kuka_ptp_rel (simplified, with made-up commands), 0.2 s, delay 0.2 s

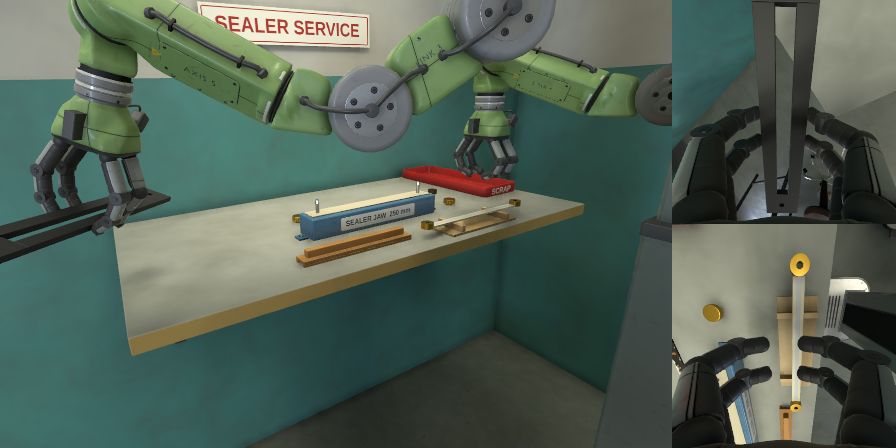R joints -22 -43 65 90 57 -144 -102, 344 -91 95, 2 0 -100, -100 -1 -2, 27, tips 18 -22 131, 18 22 130, -18 22 130, -18 -22 131. L joints 61 8 36 75 137 123 128, 340 668 151, 16 30 -94, -59 -73 -34, 46, tips 19 30 146, 18 -31 146, -18 -31 146, -18 30 146. Torso joints 806. Base. Camera -249 625 288, 83 -46 -32, -50 -87 -4

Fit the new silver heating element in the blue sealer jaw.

R: PTP_REL {A1 -0.01, A2 -0.18, A3 -0.37, A4 0.34, A5 -0.42, A6 0.47, A7 -0.16}
R: GRIP(27.3)
L: PTP_REL {A1 0.07, A2 -0.04, A3 0.03, A4 0.03, A5 0.04, A6 0.02, A7 -0.06}
L: GRIP(31.2)
